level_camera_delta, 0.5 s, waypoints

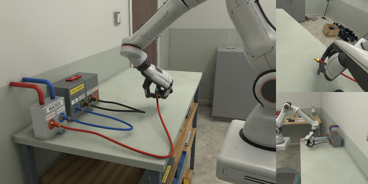R 81 400 1072, -9 96 26, 100 8 6, 0, tips 25 51 154, 26 80 156, 9 64 89, -14 60 80, -31 59 73. Base. Camera 442, -1 32 95, 100 2 0

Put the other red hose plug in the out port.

R457493519499458504500t504528484i506474483m500500500r500500500l501500500 B500500500
